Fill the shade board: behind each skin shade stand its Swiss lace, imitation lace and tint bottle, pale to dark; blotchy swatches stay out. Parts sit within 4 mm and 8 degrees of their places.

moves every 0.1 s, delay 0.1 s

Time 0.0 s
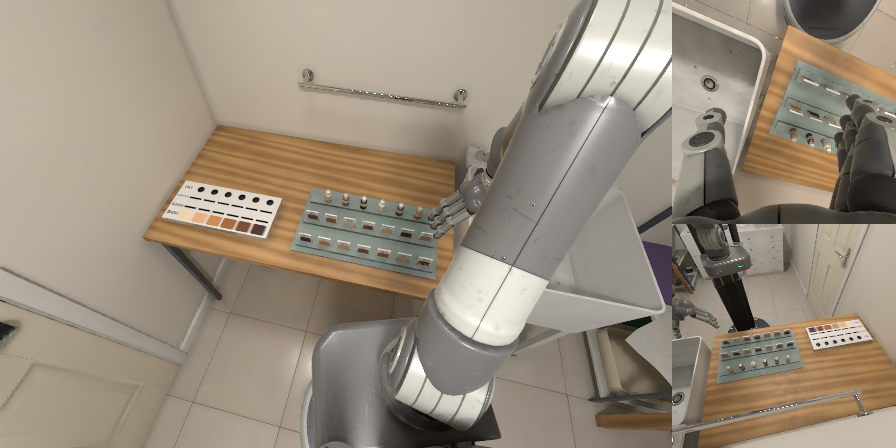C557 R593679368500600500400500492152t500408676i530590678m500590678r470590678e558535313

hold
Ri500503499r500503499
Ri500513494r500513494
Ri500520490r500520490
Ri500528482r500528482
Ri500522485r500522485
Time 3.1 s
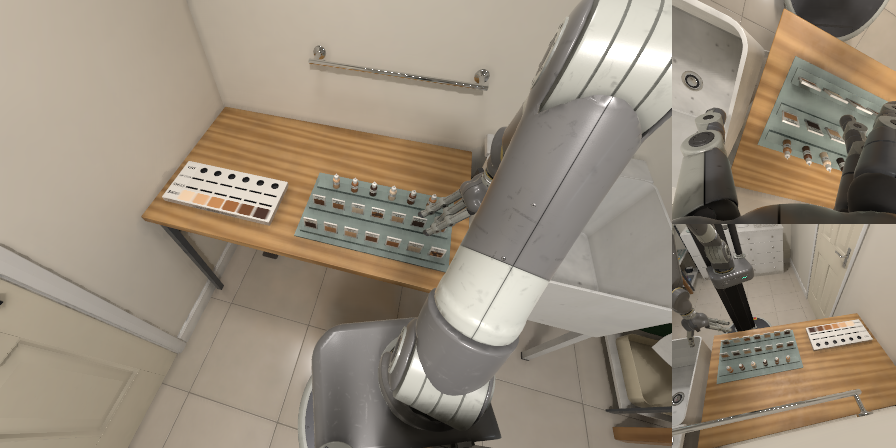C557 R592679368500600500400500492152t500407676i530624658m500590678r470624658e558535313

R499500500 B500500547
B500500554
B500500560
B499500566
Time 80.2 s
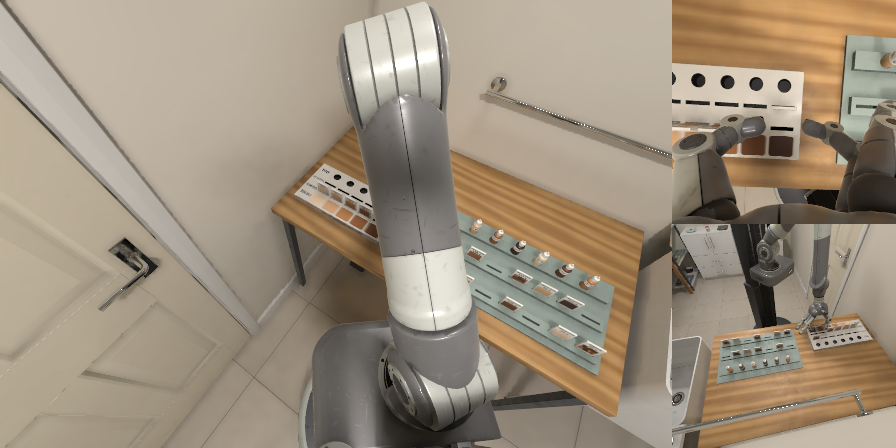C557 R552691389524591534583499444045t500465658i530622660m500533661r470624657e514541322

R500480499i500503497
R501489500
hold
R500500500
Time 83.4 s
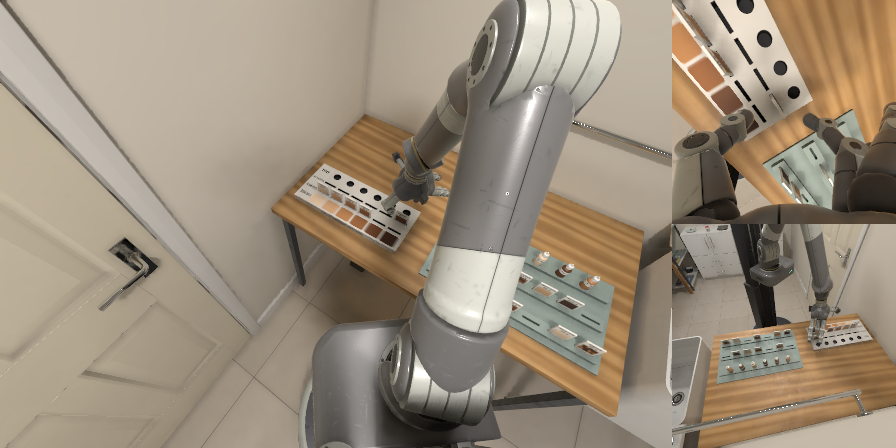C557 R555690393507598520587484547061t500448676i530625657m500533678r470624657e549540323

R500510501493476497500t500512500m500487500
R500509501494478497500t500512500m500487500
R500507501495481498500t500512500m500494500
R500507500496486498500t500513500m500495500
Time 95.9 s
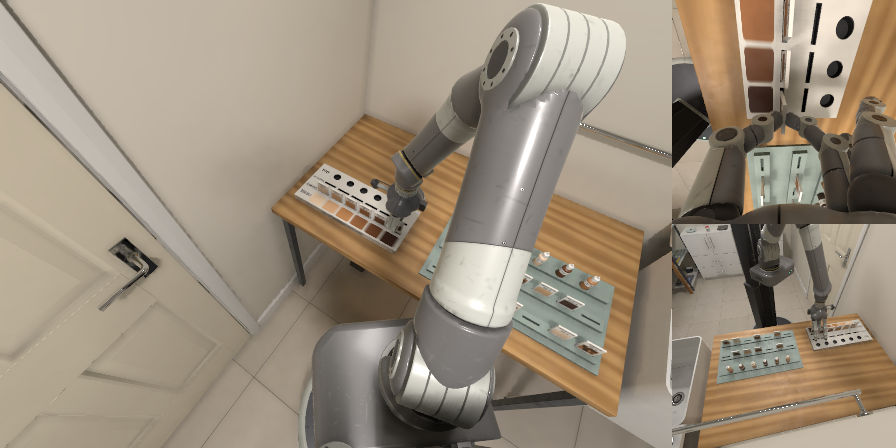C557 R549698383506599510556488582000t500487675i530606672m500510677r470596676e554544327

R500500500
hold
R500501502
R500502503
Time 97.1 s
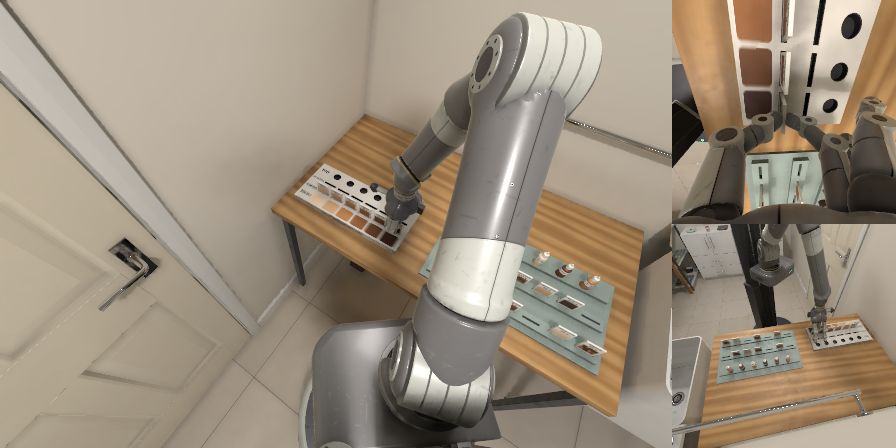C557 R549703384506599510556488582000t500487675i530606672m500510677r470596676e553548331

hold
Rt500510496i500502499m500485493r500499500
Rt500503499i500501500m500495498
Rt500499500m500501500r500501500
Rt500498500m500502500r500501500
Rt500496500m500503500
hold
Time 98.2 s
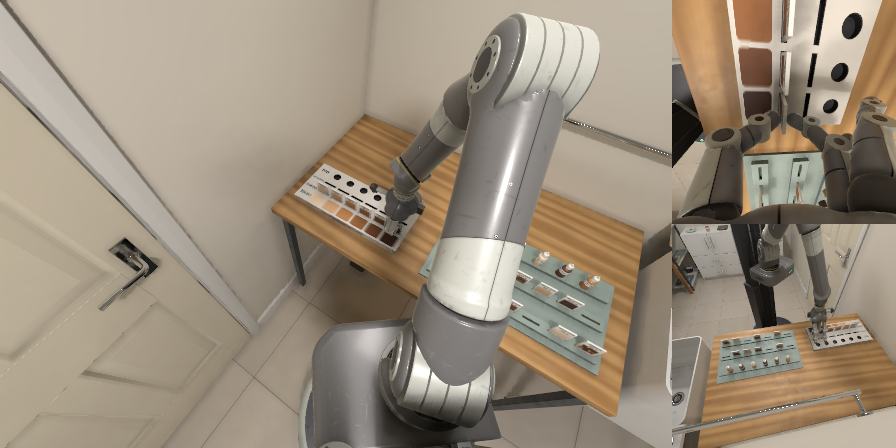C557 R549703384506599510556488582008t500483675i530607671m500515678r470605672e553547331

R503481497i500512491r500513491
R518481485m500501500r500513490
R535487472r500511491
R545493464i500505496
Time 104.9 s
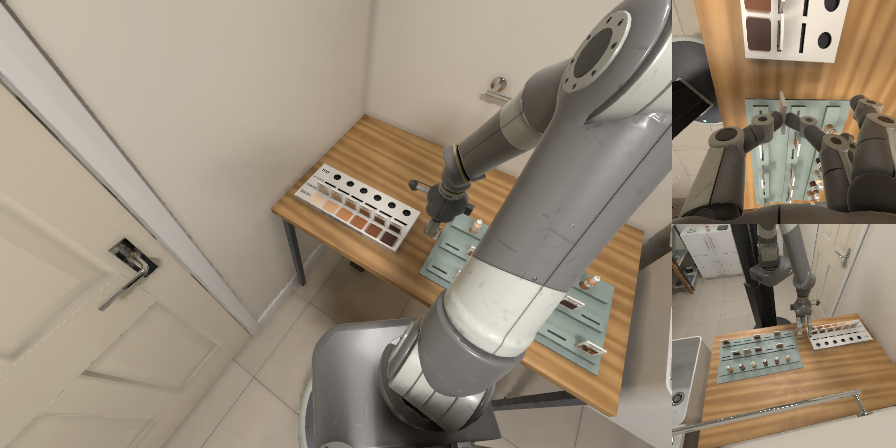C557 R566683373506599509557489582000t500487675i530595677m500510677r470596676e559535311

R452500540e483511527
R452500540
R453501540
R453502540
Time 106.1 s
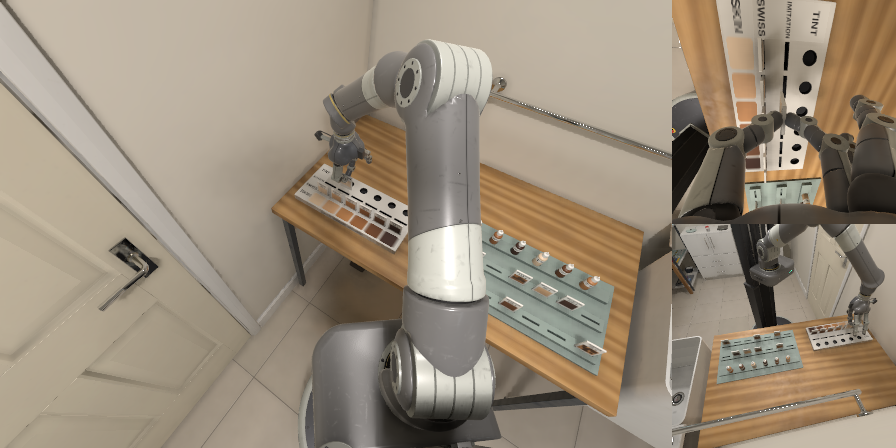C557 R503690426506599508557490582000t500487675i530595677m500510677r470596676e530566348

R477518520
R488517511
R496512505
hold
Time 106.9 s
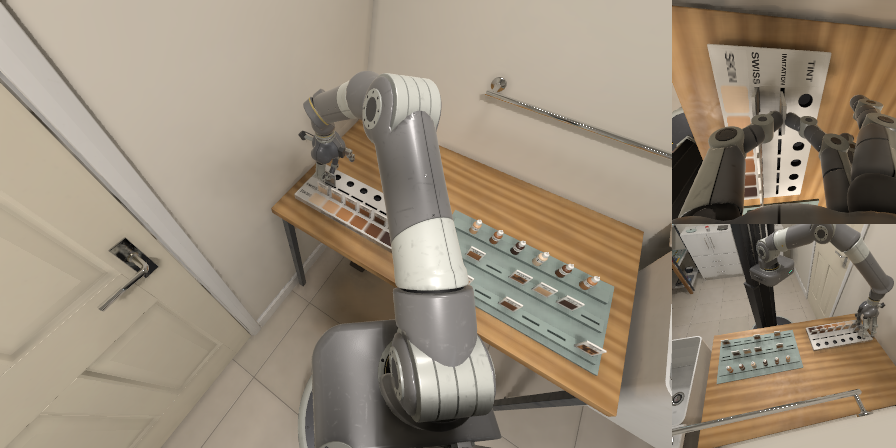C557 R494698434506599509556489582000t500487675i530595677m500510677r470596676e525575352

R500501502
R500503503
R500504502
R500504501
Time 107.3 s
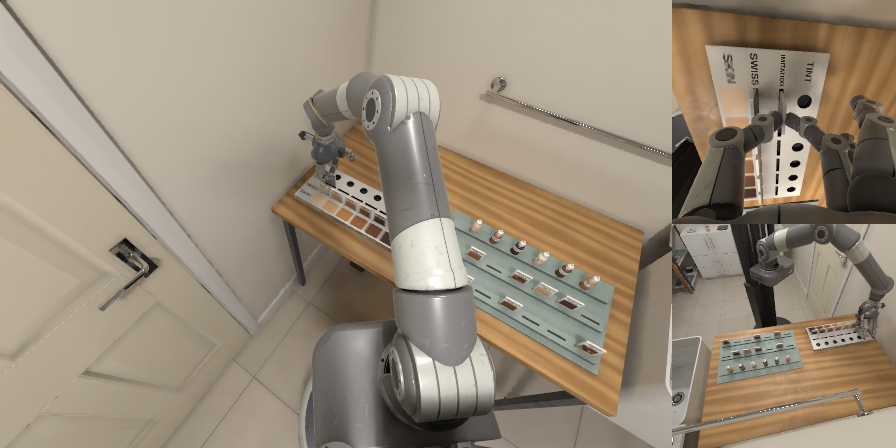C557 R494699435506599509556489582000t500487675i530595677m500510677r470596676e524577353

R500505500
R500508500
R500509500
R500508500
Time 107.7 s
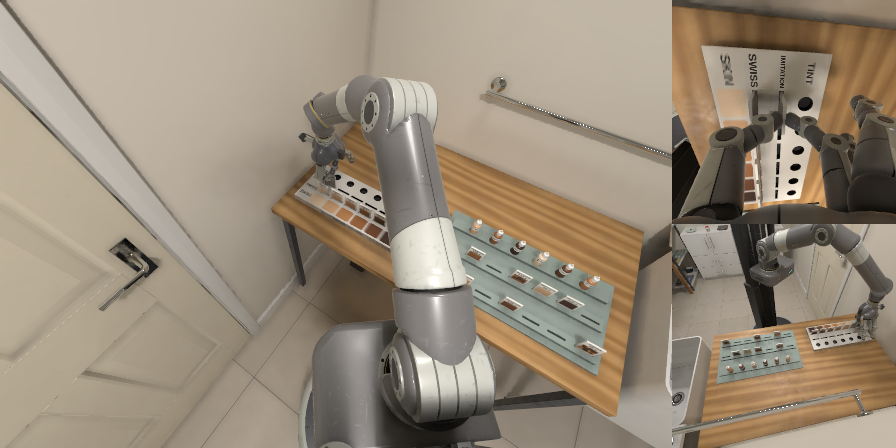C557 R494702435506599509556489582000t500487675i530595677m500510677r470596676e524579354

R500505500
hold
hold
Rt500510496m500486494
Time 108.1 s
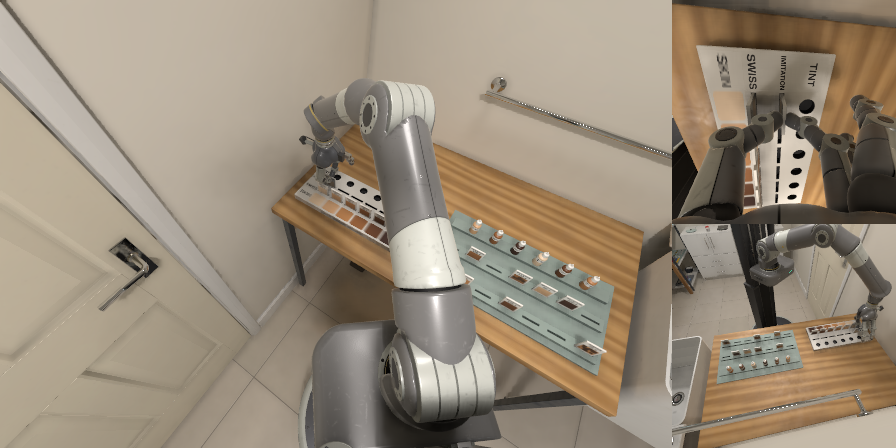C557 R494704435506599510556489582000t500487675i530595677m500511677r470596676e524579354

Rt500503499m500495498
Rt500499500m500501500
Rt500498500m500502500
Rt500497500m500502500
hold
Rt500498500
Rt500499500i500505497m500502500r500505497
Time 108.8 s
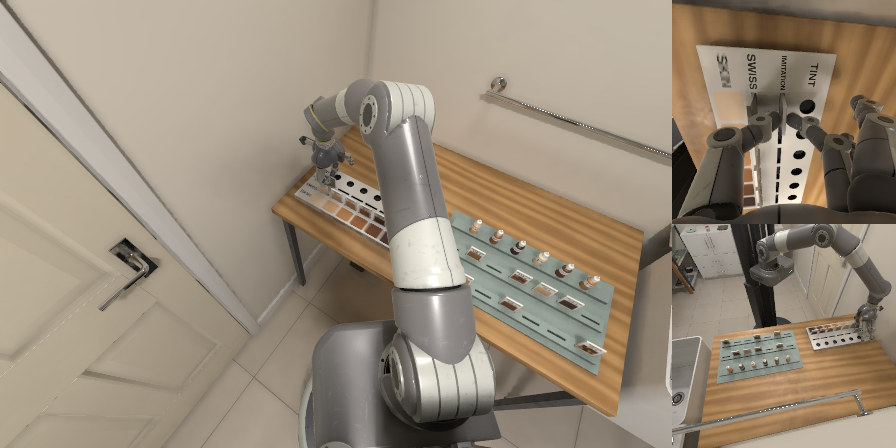C557 R494704435506599509556489582005t500484675i530595677m500513678r470596676e524579354

R500498500t500499500i500517491r500516491
R500489500t500499500i500519489m500503500r500520487
R503480498t500498501i500519488r500516490
R520480487i500513490r500515489
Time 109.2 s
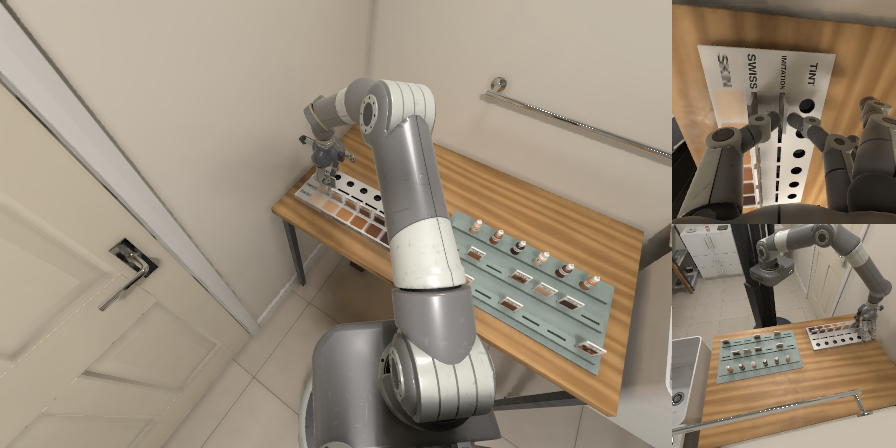C557 R494701435506599510556488582008t500483675i530611668m500515678r470611667e524576352

R538487475499500500500i500511491e528470486
R549493469i500507494r500507494
R551496467
R551498465i500502498r500502498
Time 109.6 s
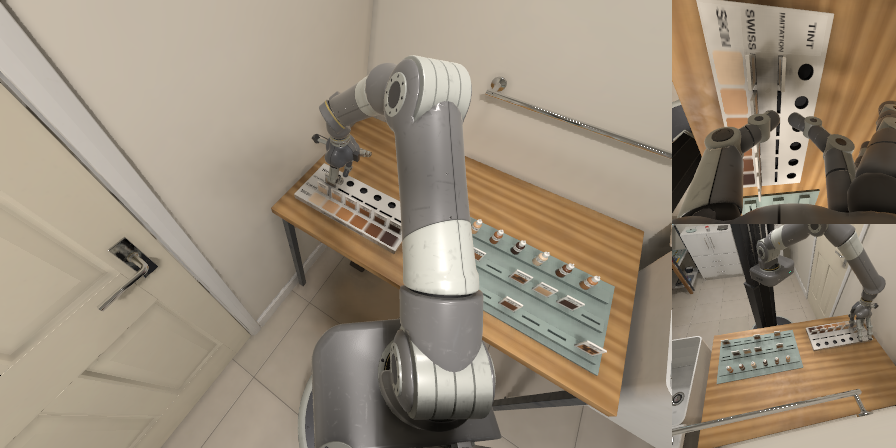C557 R511695424506599509556489582011t500482676i530623658m500516678r470623659e537562345

R552499465
R552500466i500501499
R552500466
R552500465e530484480
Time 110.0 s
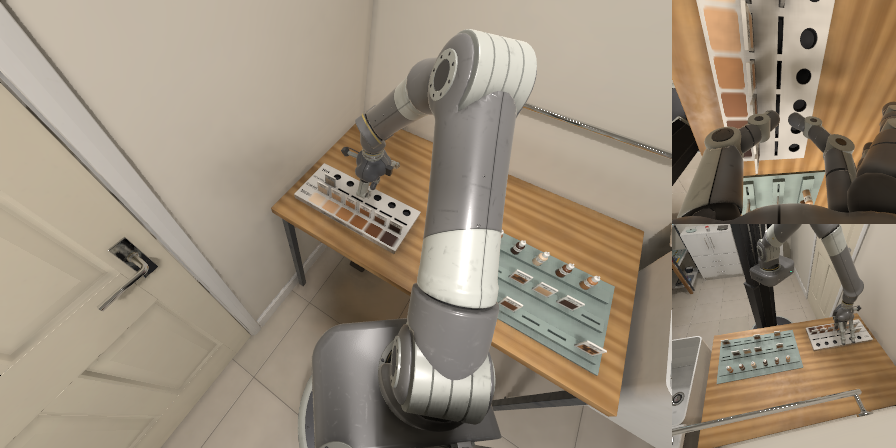C557 R534695408506599510556489582011t500482676i530624657m500516678r470624657e548552336

R552500465
R553500466
R552500466
R551500466
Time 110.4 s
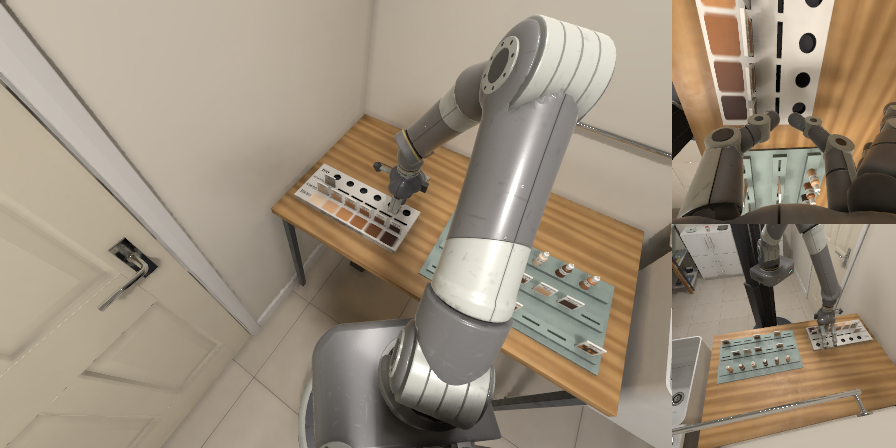C557 R557695393506599509556489582011t500482676i530625657m500516678r470624657e561546327

R552500466
R552500466
R552500466
R552500465
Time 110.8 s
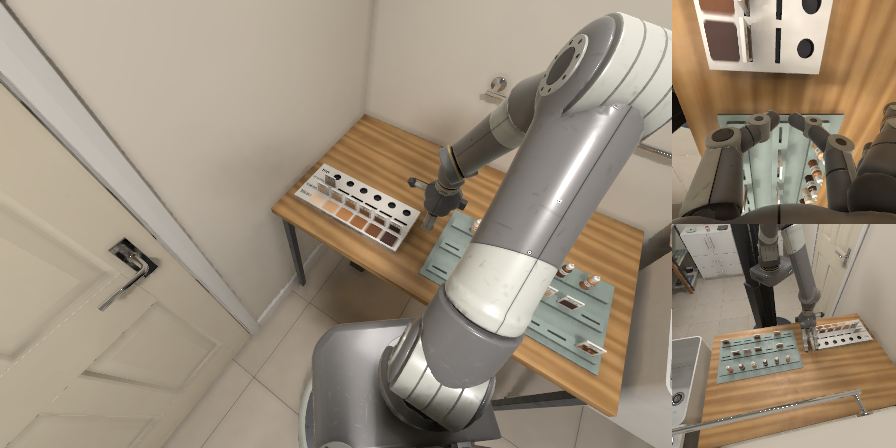C557 R580695378506599509556489582011t500482676i530625657m500516678r470624657e572543316

R552500465e530498473
R552500466e531500471
R552500466
R551501466
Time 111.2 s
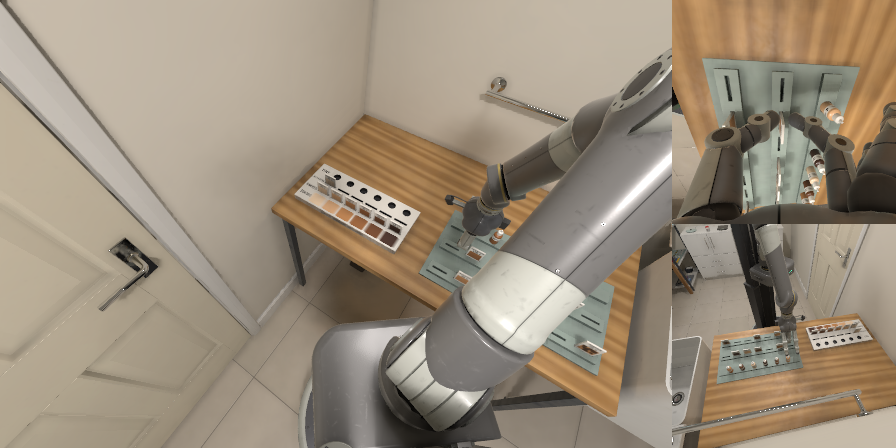C557 R603695362506599509556489582011t500482676i530625657m500516678r470624657e585543304

R552501465
R552501465
R552501466
R552501466
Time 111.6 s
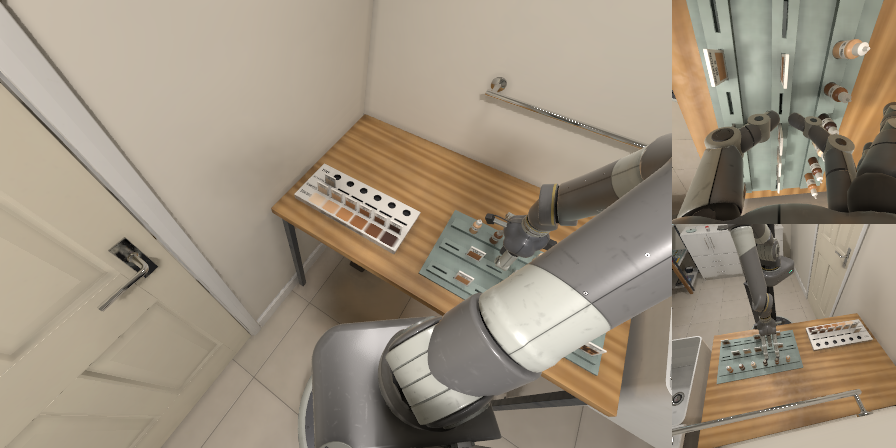C557 R626696347506599509556489582011t500482676i530625657m500516678r470624657e596545290

R550501467
R544501471
R536503476e516511478
R524504484
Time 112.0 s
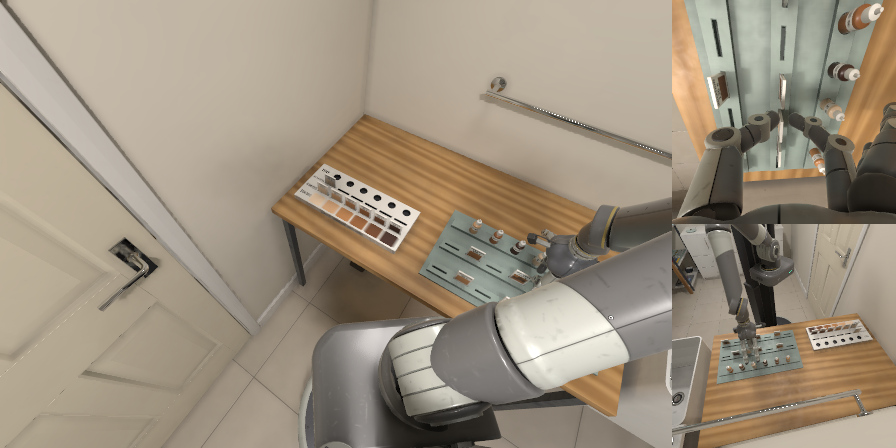C557 R647696333506599509556489582011t500482676i530625657m500516678r470624657e605550279

R514505491
R506503496
hold
R500500500
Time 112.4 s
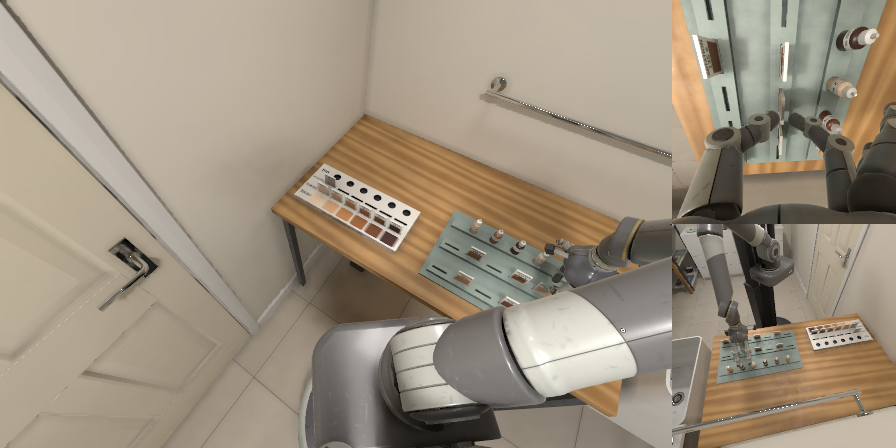C557 R653698329506599509556489582011t500482676i530625657m500516678r470624657e607552277

hold
hold
hold
R499506501
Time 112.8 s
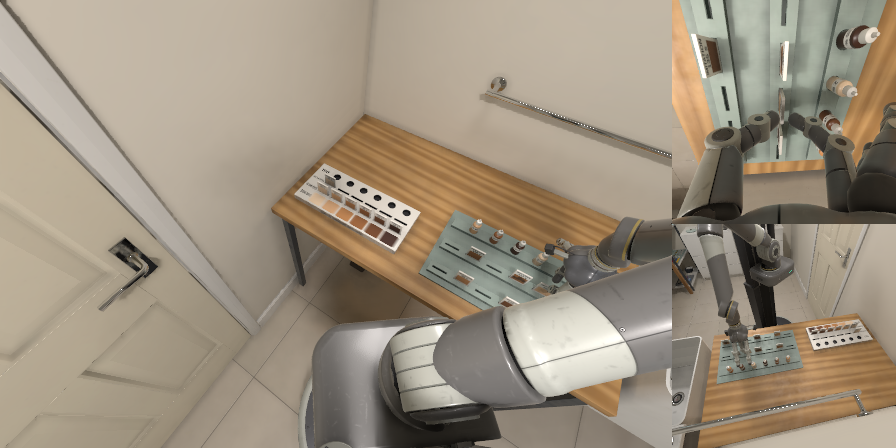C557 R653698329506599509556489582011t500482676i530625657m500516678r470624657e607552277

R499512501
R499514501
R500512500
R500508499
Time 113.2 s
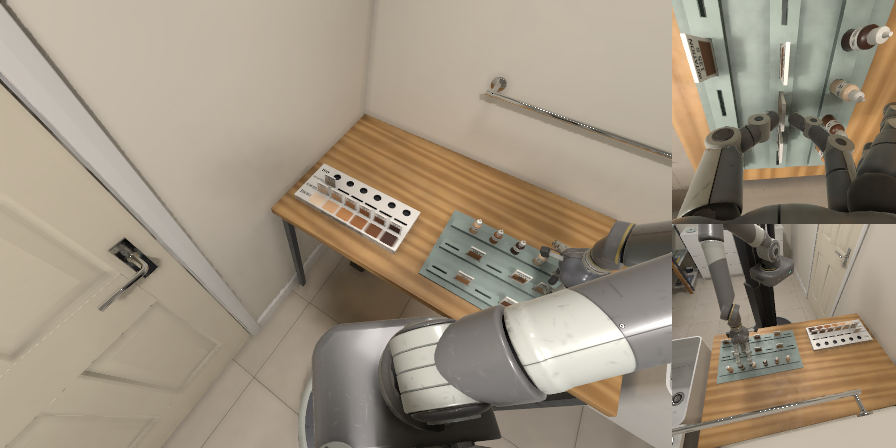C557 R652703330506599509556489582011t500482676i530625657m500516678r470624657e609555279

R500502500
hold
hold
Rt500504500m500497501
Rt500505500m500496501
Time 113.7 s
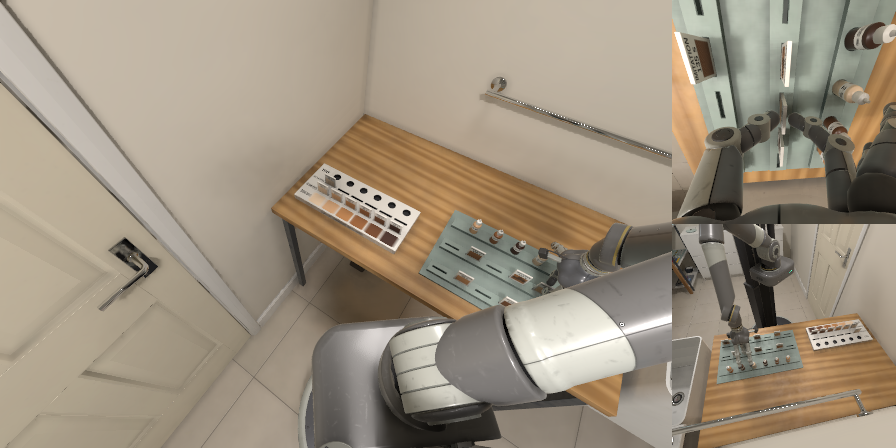C557 R652704330506599509556489582011t500482676i530625657m500516678r470624657e609555279

Rt500505500m500496500
Rt500505500m500494500
R500499500t500505500m500494500
R500491500t500503499m500495498
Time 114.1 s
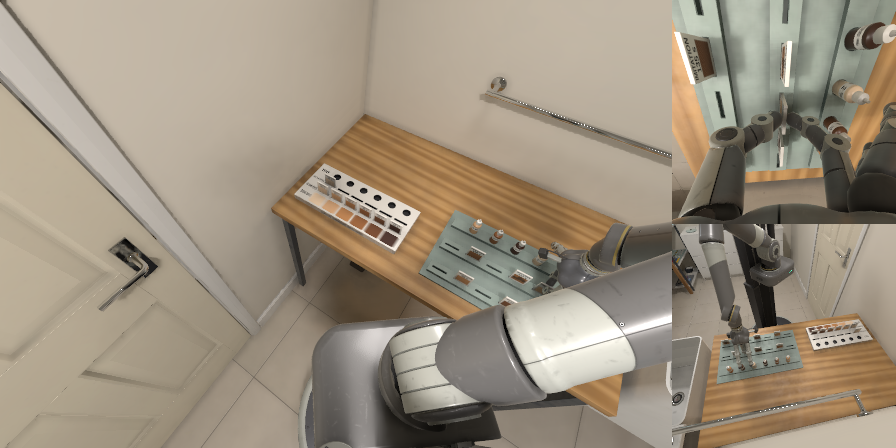C557 R652704330506599509556489582002t500487676i530625657m500512679r470624657e609555279

R499480500t500508496i500495505m500487493r500495504
R498464501t500513493i500493506m500480489r500493506
R494453504t500514493i500493506m500479489r500493506
R482450512i500492506m500478490r500492506
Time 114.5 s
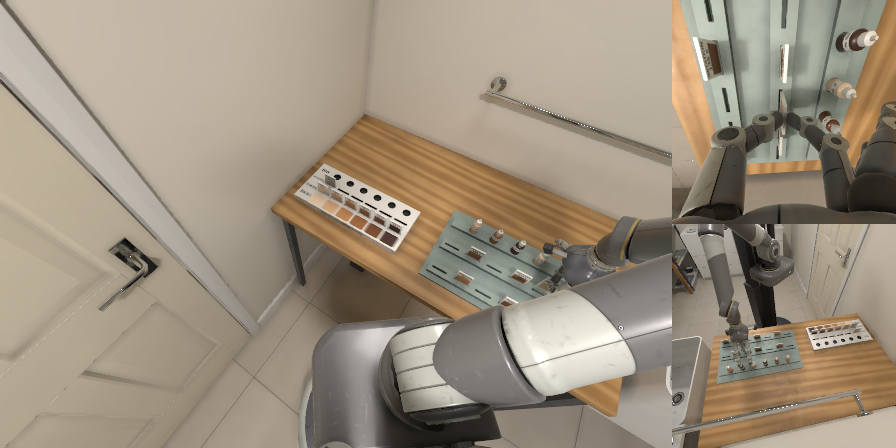C557 R652692330507599509556489582000t500488676i530620661m500511678r470620661e602547276

R468455520i500492506r500492506e468472498
R457472529i500492506r500492506
R450489533i500492505r500492505
R446498536i500492505r500492505
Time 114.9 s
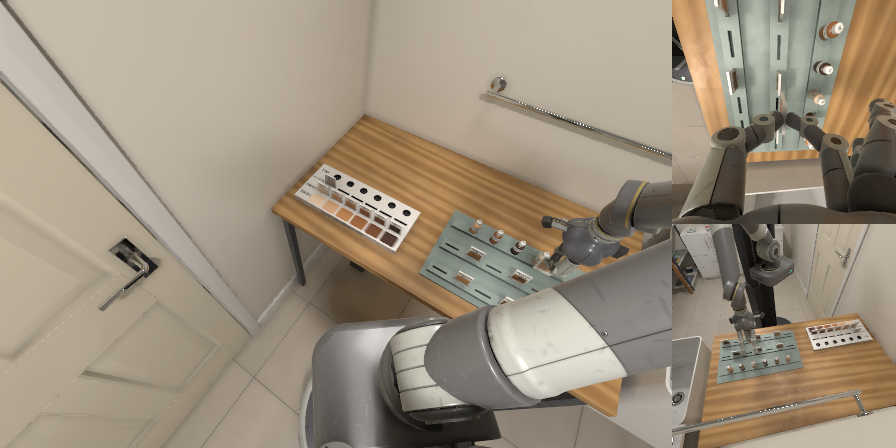C557 R637677340507599509556489582000t500488675i530611668m500510678r470611668e589537280

R445500536i500492505r500492505
R446500535i500492505r500492505
R446500535
R446500535e484498521
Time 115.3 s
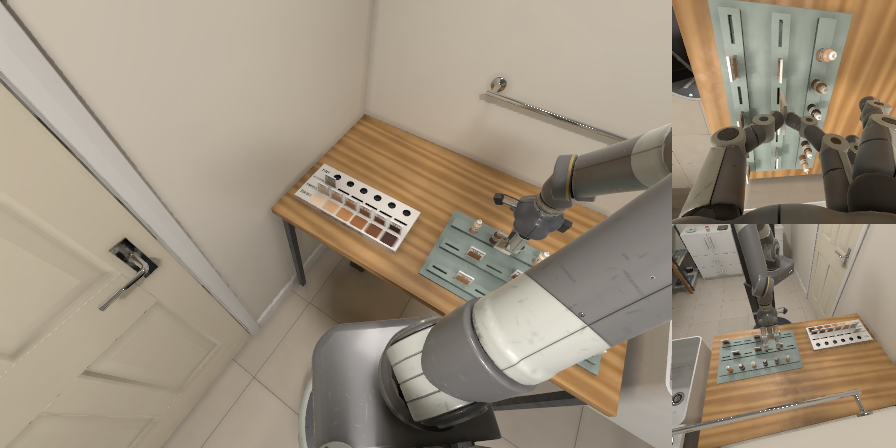C557 R613676356507599509557489582000t500488675i530602673m500511678r470602674e580534291

R446499535e485500521
R446500535e484501523
R447500536e484502525
R446500536e484504525
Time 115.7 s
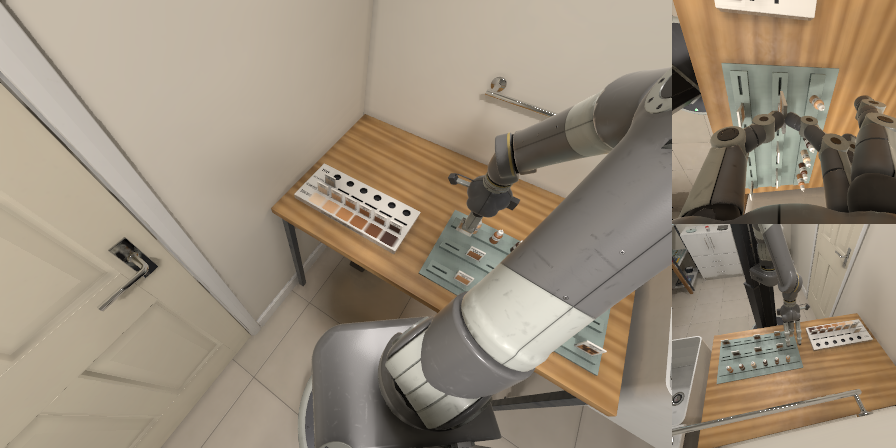C557 R589676372507599509557489582000t500488675i530600675m500511678r470599675e572535301

R446500535e483505525
R446500535e483507526
R446501535e483508528
R447502535501500501500e483511529
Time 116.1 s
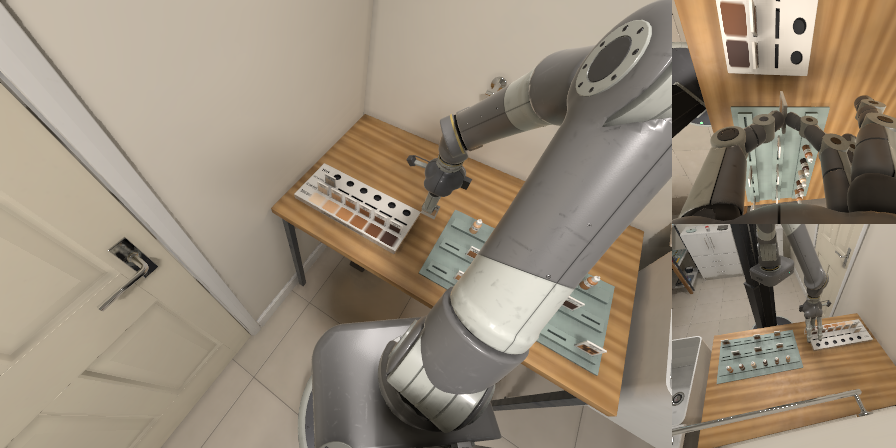C557 R565676388507599509557489582000t500489675i530600675m500511678r470599675e565538314

R447504535e482514529
R447506535501500500500e480517531
R447508535e478519532
R447510535e476522532
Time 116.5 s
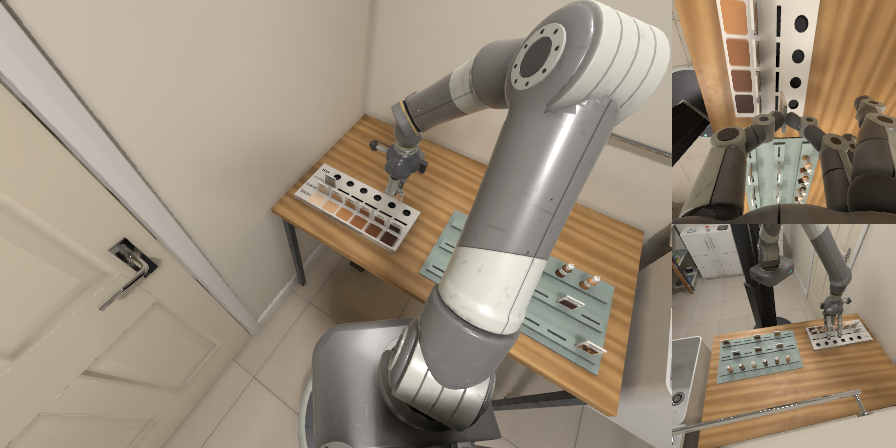C557 R541679403506599509557489582000t500489675i530600675m500511678r470599675e556545328

R448513534e475525532
R449518533e474529532
R451522532e473532531
R460525526
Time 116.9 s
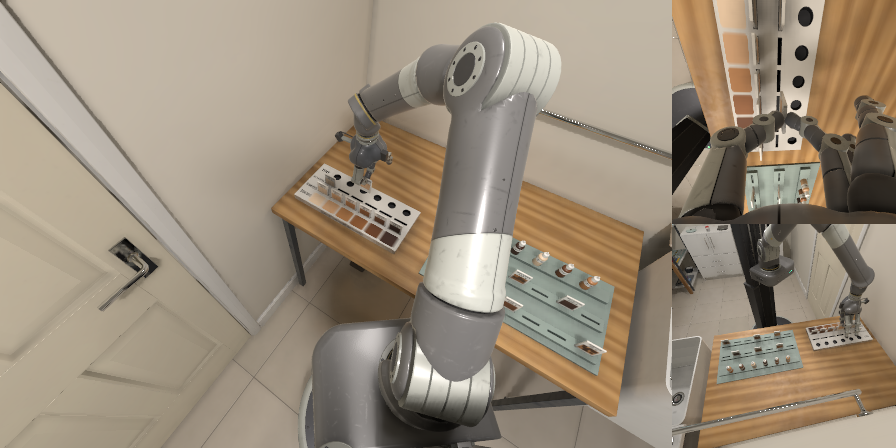C557 R518686418507599508557489582000t500489675i530600675m500511678r470599675e544559342

R470526519
R484524511
R494518505
R500509502
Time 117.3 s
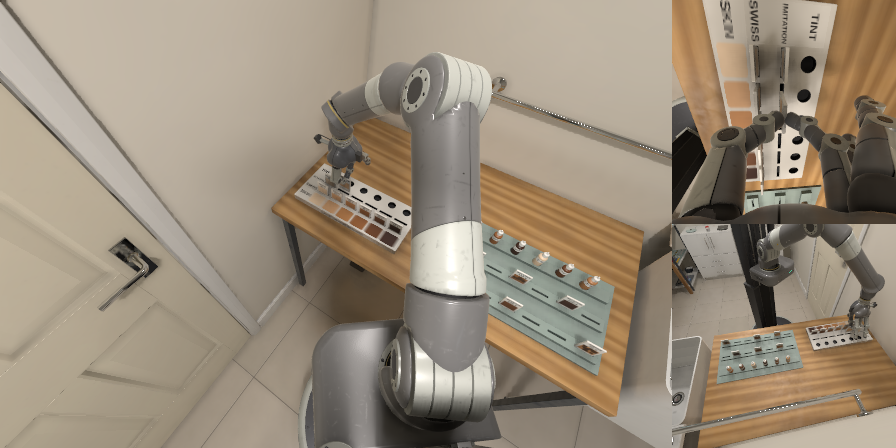C557 R507697425507599508557489582000t500489675i530600675m500511678r470599675e538568349

R501503500
hold
hold
R500499500
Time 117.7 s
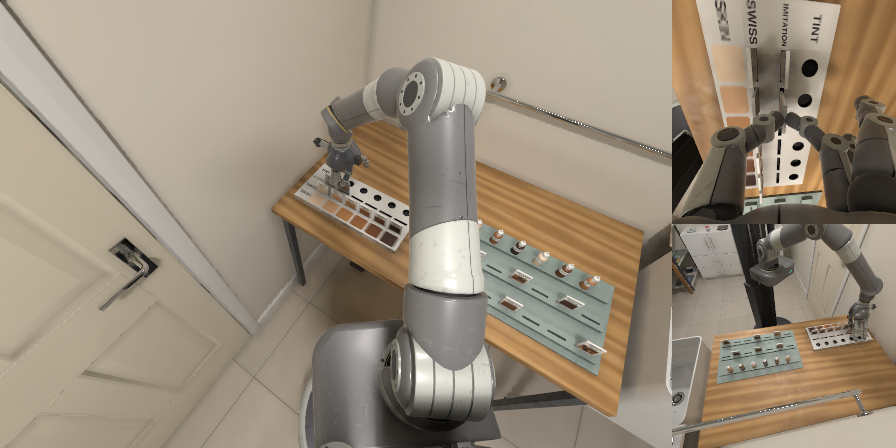C557 R507698426506599509557489582000t500489675i530600675m500511678r470599675e538569349

hold
R500501500
R500502501
R500503502
R499504501
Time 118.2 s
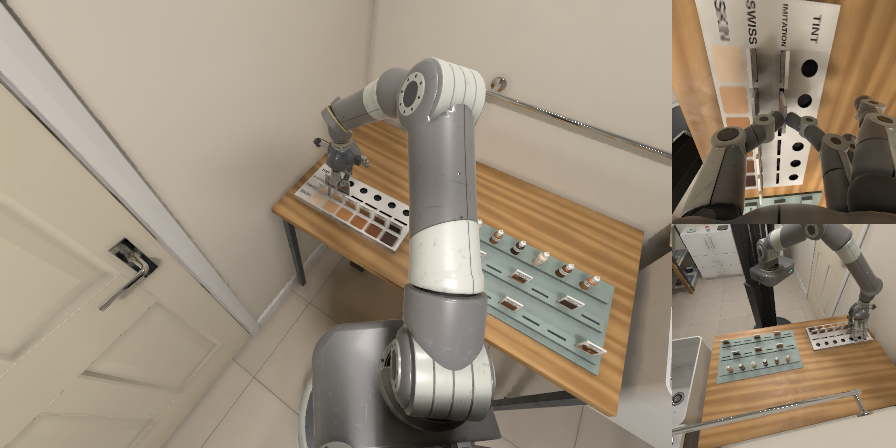C557 R507699426506599509557489582000t500489675i530600675m500511678r470599675e538570350

R500505500
R500507500m500477488
R500508500
R500509500
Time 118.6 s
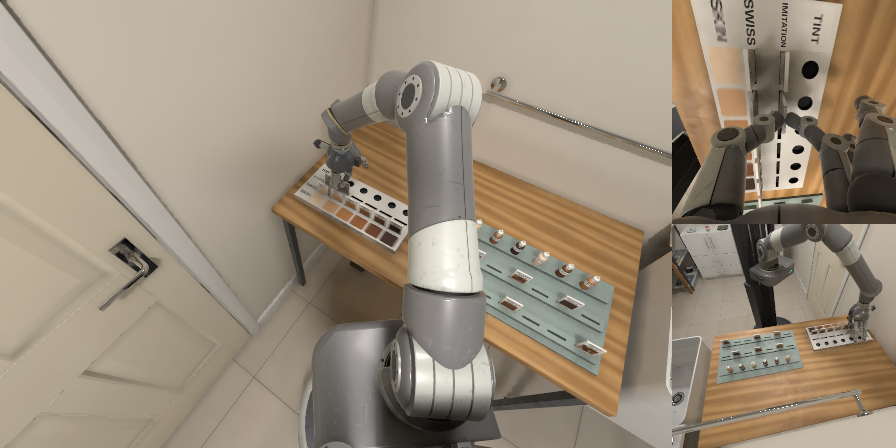C557 R506701426506599509557489582000t500488675i530600675m500511678r470599675e537571351

R500507500
hold
hold
Rt500506497m500488495
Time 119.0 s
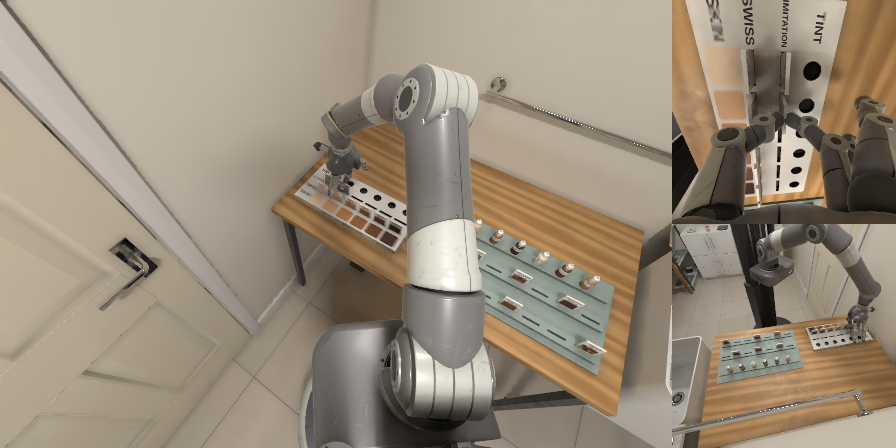C557 R506703427506599510557489582000t500489675i530600675m500511678r470599675e537572351

Rt500499500m500499500
Rt500498500m500501500
Rt500497500m500503500
Rt500497500m500503500
Rt500497500m500503500
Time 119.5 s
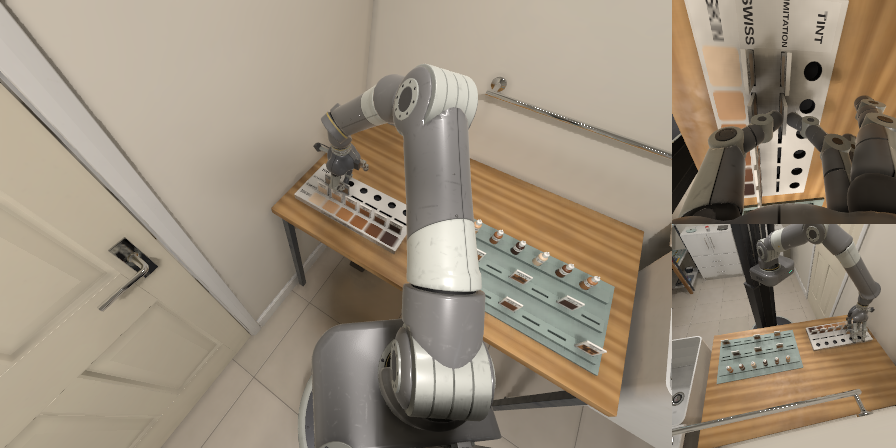C557 R506704426506599509557489582005t500486675i530600675m500514678r470599675e537572351

Ri500503498r500503498
Rt500498500i500514491r500514491
R500494500i500515490r500515490
R500483500t500498501i500516489r500516489
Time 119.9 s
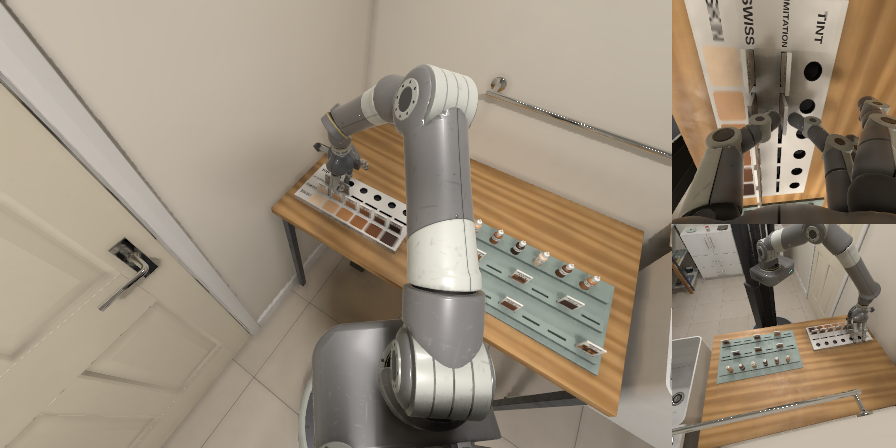C557 R506703426506599509557489582009t500483675i530609669m500516678r470609669e537572351

R510479490i500514490r500514490
R527484474i500510492r500511492e521473483
R540491462i500506495e527469478
R545495457i500503497r500503497e526470475
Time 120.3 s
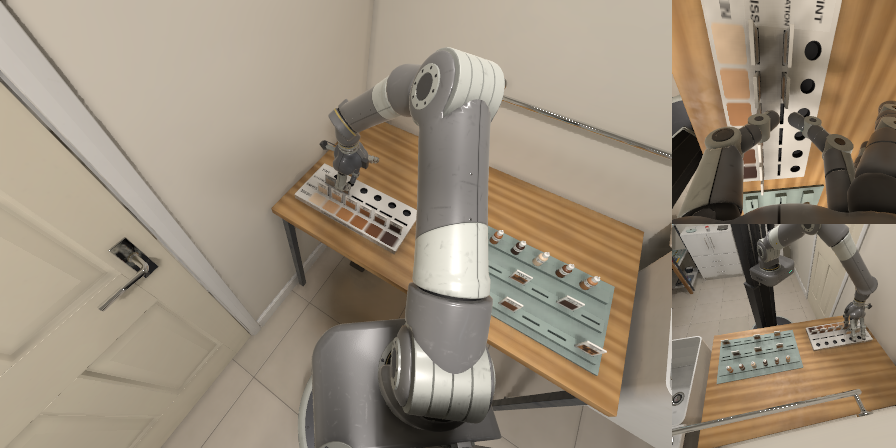C557 R517696417506599510557488582011t500482676i530623659m500516678r470623659e544561344

R545498455e525473474
R545499455e524476475
R546499455
R546500455
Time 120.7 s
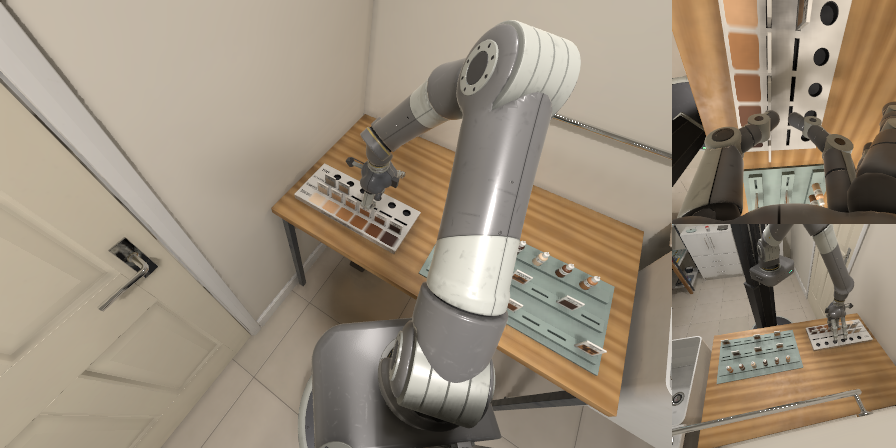C557 R536695397506599510557488582011t500482676i530624657m500516678r470625657e554549332

R546501455
R545500455
R546500455
R546501455
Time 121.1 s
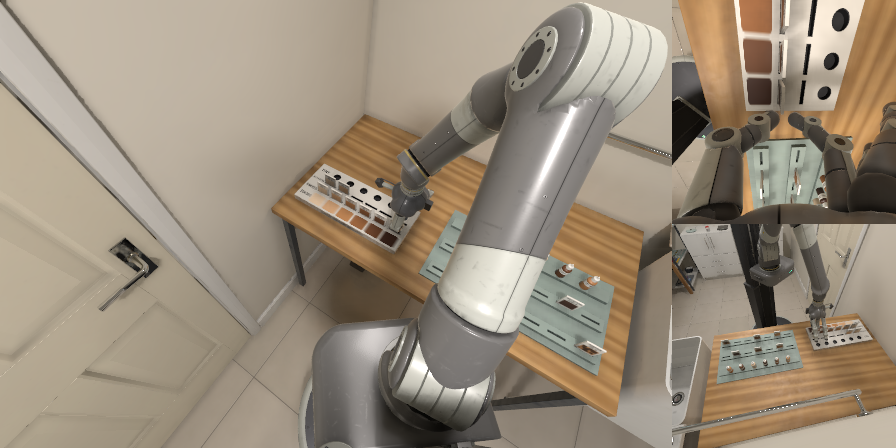C557 R557695376506599510557488582011t500482676i530624657m500516678r470625657e562541320

R545501456e522491474
R546501456e522492473
R546502455e521494473
R545502456e521495472
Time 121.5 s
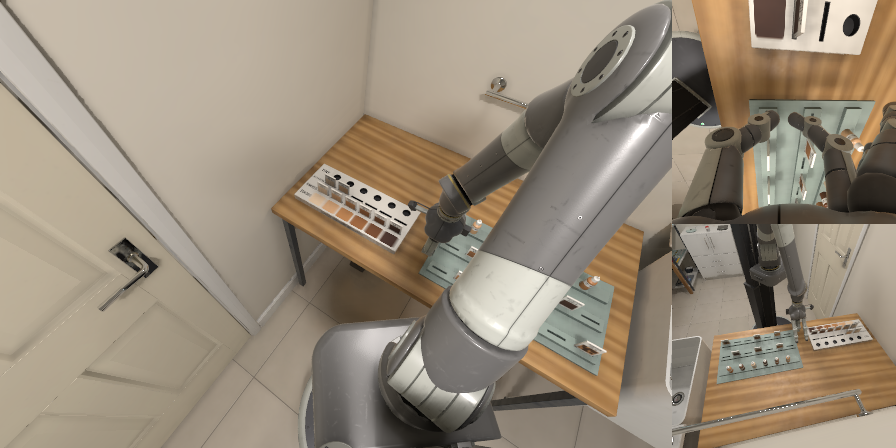C557 R577696357506599510557488582011t500482676i530624657m500516678r470625657e571537308

R541502459e520497474
R536502465e518498477
R527503473
R517505483
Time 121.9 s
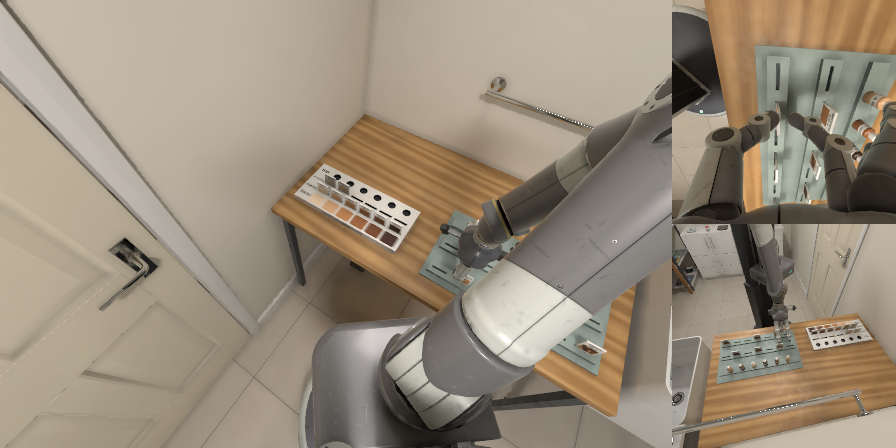C557 R593697341506599510557488582011t500482676i530624657m500516678r470625657e579537298

R509505491
hold
hold
hold
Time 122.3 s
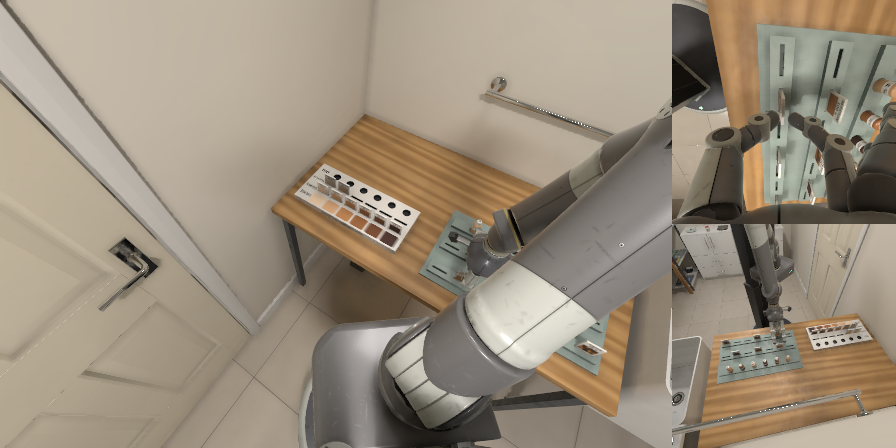C557 R595698339506599510557489582011t500482676i530624657m500516678r470625657e581537297

R501506501
R501512501
R500514501
R500512500
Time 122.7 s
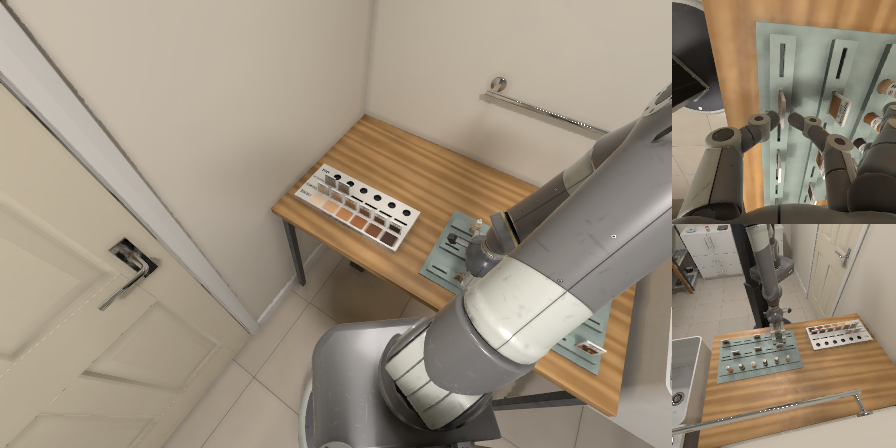C557 R595702339506599509557489582011t500482676i530624657m500516678r470625657e581540302

R500507500
R500502500
hold
hold
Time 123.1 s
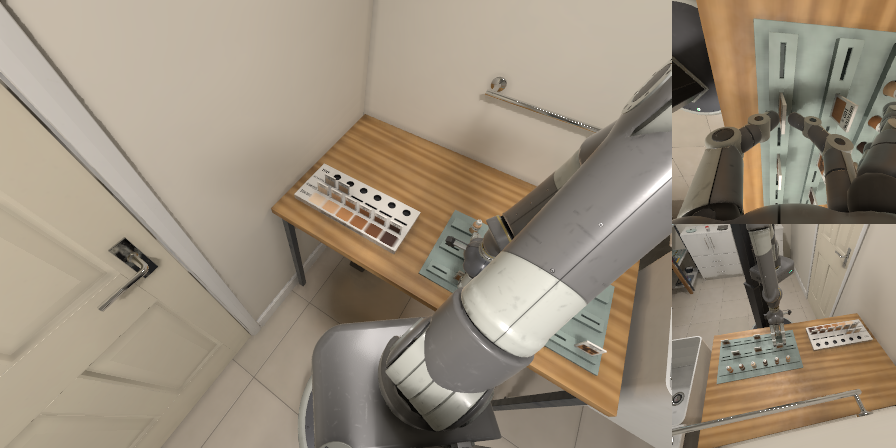C557 R595704339506599510557489582011t500482676i530624657m500516678r470625657e580541305

R500500500t500505500m500495500
Rt500506500m500494500
hold
Rt500506500m500494500
